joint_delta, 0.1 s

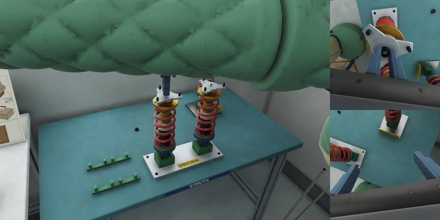R joints 102 46 -113 132 -121 55 59, 635 -66 384, 39 31 -87, 61 -79 0, 110. L joints 102 76 -114 132 83 -78 134, 543 371 347, -1 -1 -100, 98 -22 0, 16. Torso joints 817. Camera -136 605 744, 79 -27 -55, -31 -95 2

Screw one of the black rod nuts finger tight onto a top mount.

R502501501501503500499500 L518498483500505502425484 T498
